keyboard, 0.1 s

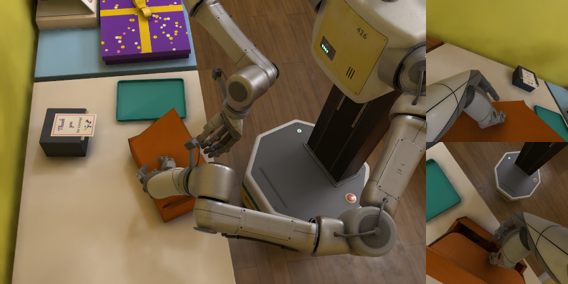R 22 917 590, -71 61 -36, 54 80 28, 28, tips 15 30 134, 25 74 136, 6 74 135, -11 74 131. L -102 901 517, -24 59 77, 86 -24 45, 15, tips 15 -29 134, 16 -73 135, 7 -47 80, -11 -44 71. Base. Camera 1016, 5 84 55, 100 -5 0

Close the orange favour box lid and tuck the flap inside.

R> d2 f6 w1 l1 z5 L> d1 f2 k1 j1
